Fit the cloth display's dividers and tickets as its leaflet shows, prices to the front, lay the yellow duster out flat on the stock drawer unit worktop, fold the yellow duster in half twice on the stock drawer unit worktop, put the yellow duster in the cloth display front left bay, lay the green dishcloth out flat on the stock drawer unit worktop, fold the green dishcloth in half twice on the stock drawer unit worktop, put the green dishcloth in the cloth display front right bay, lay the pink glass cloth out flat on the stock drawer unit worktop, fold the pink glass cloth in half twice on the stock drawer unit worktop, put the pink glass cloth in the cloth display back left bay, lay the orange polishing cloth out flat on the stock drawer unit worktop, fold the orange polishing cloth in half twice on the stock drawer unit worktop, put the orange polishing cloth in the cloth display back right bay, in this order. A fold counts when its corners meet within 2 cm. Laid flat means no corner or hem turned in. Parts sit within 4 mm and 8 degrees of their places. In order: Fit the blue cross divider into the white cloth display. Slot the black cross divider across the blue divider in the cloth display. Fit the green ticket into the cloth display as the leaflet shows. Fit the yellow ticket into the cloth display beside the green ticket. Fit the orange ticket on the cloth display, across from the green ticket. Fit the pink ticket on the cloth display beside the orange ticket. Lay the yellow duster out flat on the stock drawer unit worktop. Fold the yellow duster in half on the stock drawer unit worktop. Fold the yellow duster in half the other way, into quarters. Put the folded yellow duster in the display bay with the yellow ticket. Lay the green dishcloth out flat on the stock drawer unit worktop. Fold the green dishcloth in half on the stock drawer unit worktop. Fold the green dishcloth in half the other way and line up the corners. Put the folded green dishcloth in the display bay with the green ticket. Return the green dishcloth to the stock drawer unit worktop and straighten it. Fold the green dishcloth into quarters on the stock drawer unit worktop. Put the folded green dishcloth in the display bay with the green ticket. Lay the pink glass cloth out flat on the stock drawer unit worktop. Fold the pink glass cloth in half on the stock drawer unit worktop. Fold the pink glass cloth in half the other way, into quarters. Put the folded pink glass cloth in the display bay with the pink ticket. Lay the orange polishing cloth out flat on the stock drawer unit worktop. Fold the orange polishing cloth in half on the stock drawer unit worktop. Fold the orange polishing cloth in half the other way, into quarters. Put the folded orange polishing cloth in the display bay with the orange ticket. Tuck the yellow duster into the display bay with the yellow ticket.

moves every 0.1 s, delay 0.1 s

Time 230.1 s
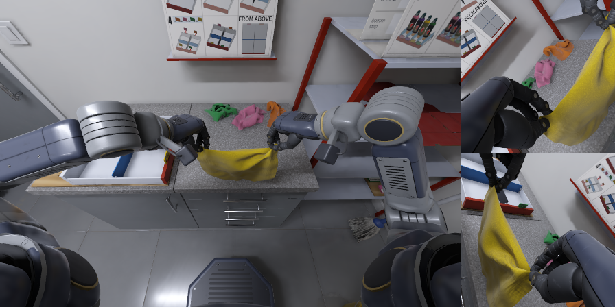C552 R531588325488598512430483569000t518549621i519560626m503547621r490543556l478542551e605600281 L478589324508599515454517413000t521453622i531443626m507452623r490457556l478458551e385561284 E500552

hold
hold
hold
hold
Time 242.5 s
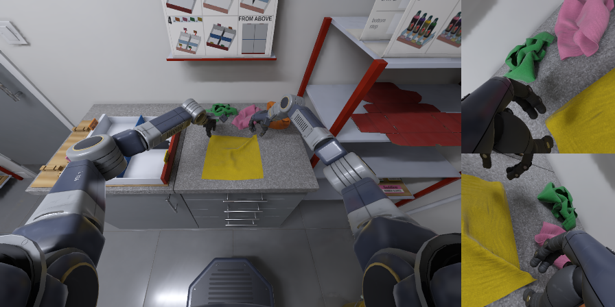C552 R531643395500600500428500570030t515524624i524570625m506569625r490540566l479539560e577594305 L476643395500600500483500401031t515476624i524430625m506430625r490460566l479460559e421581308 E500552

R500496499
L500499499
hold
hold
R499501500501500501500 L501501501502500500500
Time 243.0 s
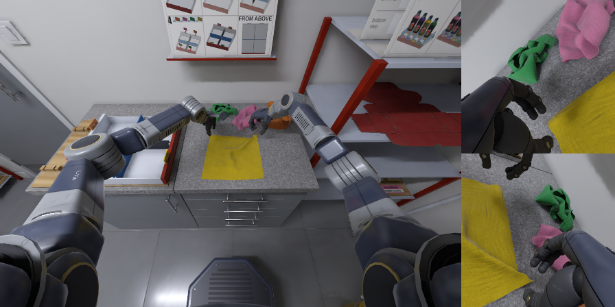C552 R532642396500600500428500570030t515524624i524570625m506569625r490540566l479539560e577593305 L476643395500600500483500401031t515476625i524430625m506431625r490460566l479461560e421581308 E500552

R497504501502500503500 L502504504503500500500
R496508503504500504500 L504508507505500499500
R496510505505500504500 L504511510506500499500
R495510505505500505500 L505512510507500499500
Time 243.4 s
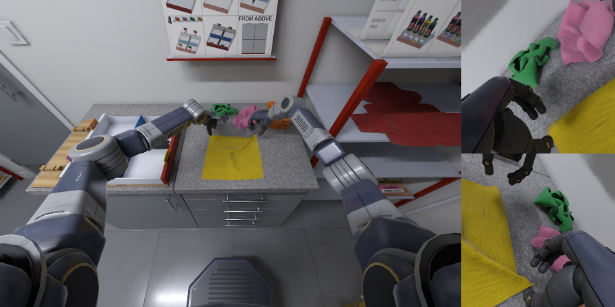C552 R530646398495600505429493570030t515524624i524570625m506569625r490540566l479539560e575596305 L477646399501600507483507402031t515476625i524430625m506431625r490460566l479461560e423583308 E500552

R495511505505500505500 L505511511508500498500
R495512504505500504500 L504512509507500499500
R496513502504500503500 L502512506505500499500
R498511501 L501511503503500499500
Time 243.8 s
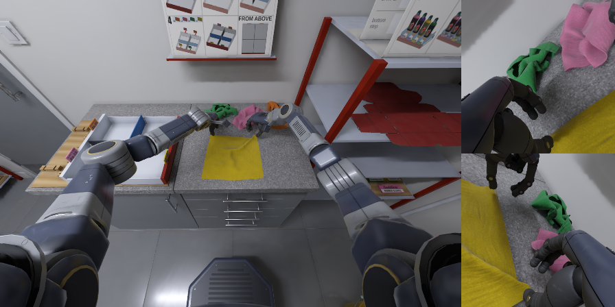C552 R528651400489599511429484569030t515524624i524570625m506569625r490540566l479539560e572599303 L479652404503599516483516403031t515476625i524430625m506431625r490460566l479461560e427587308 E500552

R499508500501500501500 L500508500
L500504499
R500500498
R500499498 L500499498
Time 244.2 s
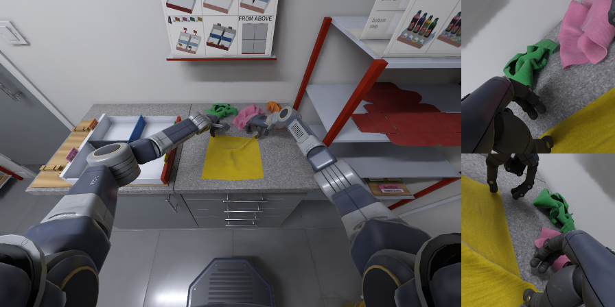C552 R527654401488598512429483569030t515524624i524570625m506569625r490540566l479539560e571600303 L479654405503598517484517403031t515476625i524430625m506431625r490460566l479461560e428589308 E500552

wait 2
R500500498 L500500498
L500501498
R500501498
R500501498 L500501498
